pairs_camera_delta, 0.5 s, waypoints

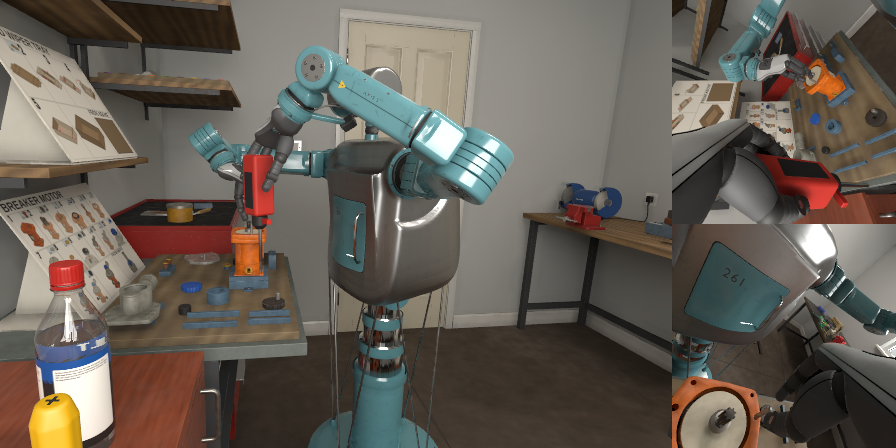R -217 -21 1017, 4 99 15, 94 1 -34, 8, tips 15 30 125, 15 63 126, 7 43 73. L -138 -74 719, -32 95 -5, 62 17 -76, 36, tips 16 -21 124, 22 -72 125, 4 -72 125. Base. Camera 392, 3 -98 -19

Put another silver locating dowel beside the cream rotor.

R: position x=+6 y=-26 z=+162 rotation rx=+1.3 ry=-9.2 rz=+1.1 grip=+1 thumb thumb_x=+0 thumb_y=+1 thumb_z=+0 index index_x=+0 index_y=+0 index_z=+0 middle middle_x=+0 middle_y=+0 middle_z=+1 | L: position x=+0 y=-1 z=+0 grip=-15 thumb thumb_x=+1 thumb_y=-27 thumb_z=-8 index index_x=-1 index_y=+18 index_z=-5 middle middle_x=+1 middle_y=+7 middle_z=-2
